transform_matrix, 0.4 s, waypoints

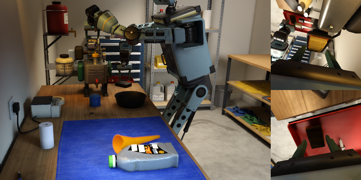R 344 -273 791, -2 0 -100, 100 -1 -2, 63. L 599 -103 1141, 0 -57 -82, 100 0 0, 66. Base. Camera 684 1890 1353, -19 -94 -29, -98 19 2
right matrix: 0.013 1.000 -0.015 0.344 1.000 -0.013 -0.003 -0.273 -0.003 -0.015 -1.000 0.791; gripper: 0.063
left matrix: 0.004 1.000 -0.002 0.599 0.823 -0.005 -0.568 -0.103 -0.568 0.000 -0.823 1.141; gripper: 0.066
base: 0.000 0.000 0.000

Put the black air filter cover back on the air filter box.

right matrix: 0.187 0.982 -0.013 0.347 0.982 -0.187 0.001 -0.260 -0.002 -0.013 -1.000 0.836
left matrix: 0.052 0.999 -0.004 0.573 0.851 -0.046 -0.524 -0.039 -0.523 0.024 -0.852 1.163
